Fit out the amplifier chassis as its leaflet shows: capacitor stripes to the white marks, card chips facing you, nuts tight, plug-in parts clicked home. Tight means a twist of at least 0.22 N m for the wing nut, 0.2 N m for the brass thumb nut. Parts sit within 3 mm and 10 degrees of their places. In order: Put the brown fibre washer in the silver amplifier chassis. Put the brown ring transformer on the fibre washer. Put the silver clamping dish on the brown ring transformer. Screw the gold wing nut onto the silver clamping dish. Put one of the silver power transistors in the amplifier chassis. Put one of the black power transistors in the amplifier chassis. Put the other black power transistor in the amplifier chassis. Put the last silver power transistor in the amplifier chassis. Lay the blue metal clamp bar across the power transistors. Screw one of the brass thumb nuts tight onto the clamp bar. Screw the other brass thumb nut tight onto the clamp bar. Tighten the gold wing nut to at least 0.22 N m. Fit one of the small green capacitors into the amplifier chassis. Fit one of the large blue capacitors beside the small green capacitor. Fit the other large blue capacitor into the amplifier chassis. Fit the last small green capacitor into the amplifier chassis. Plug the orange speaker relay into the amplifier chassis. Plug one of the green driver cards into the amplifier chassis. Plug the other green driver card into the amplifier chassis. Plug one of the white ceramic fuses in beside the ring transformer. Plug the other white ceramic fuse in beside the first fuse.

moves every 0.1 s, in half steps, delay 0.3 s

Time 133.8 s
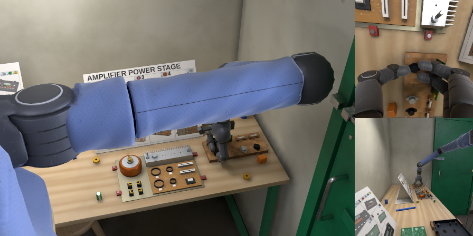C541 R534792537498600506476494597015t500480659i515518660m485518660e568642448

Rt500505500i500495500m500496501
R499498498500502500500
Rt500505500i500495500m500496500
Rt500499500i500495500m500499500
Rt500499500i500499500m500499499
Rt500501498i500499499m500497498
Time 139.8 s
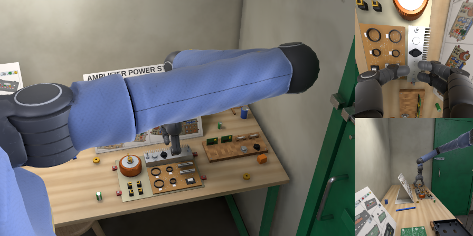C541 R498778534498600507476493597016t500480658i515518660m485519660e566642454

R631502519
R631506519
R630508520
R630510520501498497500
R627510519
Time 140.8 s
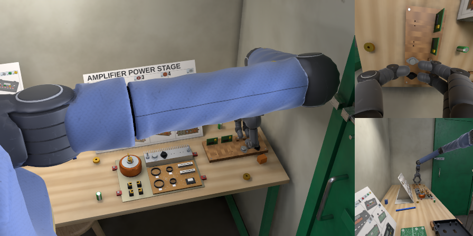C541 R565782545497600506475494597016t500480659i515518660m485519660e569641445

hold
R498496496
hold
hold
hold
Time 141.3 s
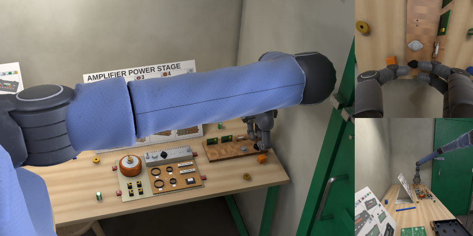C541 R572786546498600506475494597016t500480659i515518660m485519660e569641446

hold
R497496499
hold
hold
hold
R499508498501500502500
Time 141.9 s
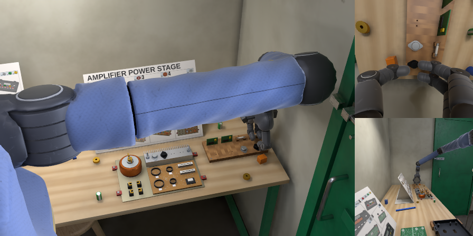C541 R572786546498600506475494597016t500480659i515518660m485519660e569641447

R498518496
R500522496
R499518498
R499514498
R498510496
R500508496500500500500
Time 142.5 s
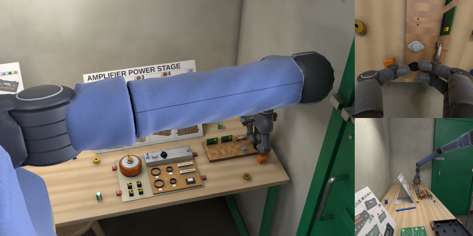C541 R572791546497600506475493597016t500480659i515518660m485519660e568642449

hold
hold
Rt500499502
R499504498
R498494496t500498502
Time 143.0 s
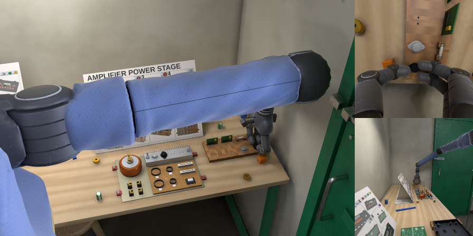C541 R572791546498600505475495597015t500481657i515518660m485519660e567643450

R498484496503506501500
R498478496503532501500t500499501
R495474498503560501500
R494480497502582499500t500501499
R495488496499586498500
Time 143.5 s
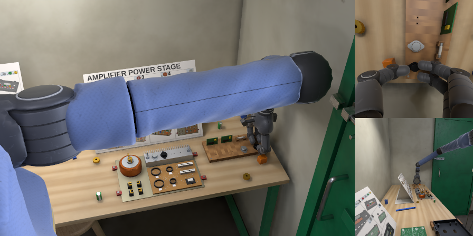C541 R572789546498600505484494599016t500479659i515518660m485519660e568642449

R497494499500556500500
R500496500500522500500
hold
hold
R498496496
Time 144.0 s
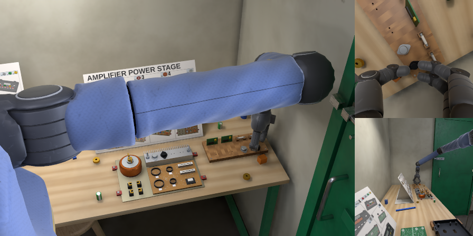C541 R572787546501600506537494593016t500480659i515518660m485519660e568642448

hold
hold
R498496496
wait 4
R499498498502502499500
R499506498
R499514498502500499500
R497516499500498500500
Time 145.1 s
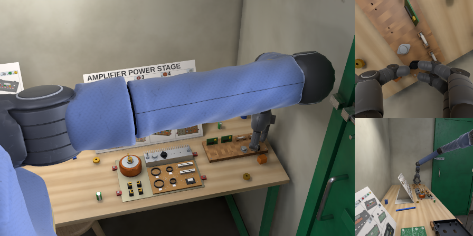C541 R572787546502600506538494592016t500480659i515518660m485519660e569642447

R499514498
R499510498
R498508496
hold
R496498497
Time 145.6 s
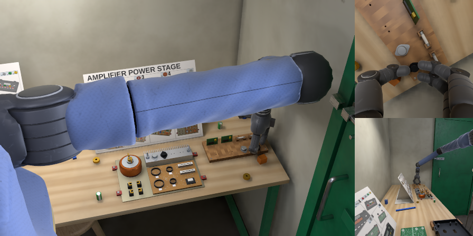C541 R572792546502600506537494593016t500480659i515518660m485519660e568643449

hold
hold
Rt500504500i500496500m500496500
R499496498500502500500t500505500i500495500m500495500
Rm500495500
Rt500501500i500495500m500495500
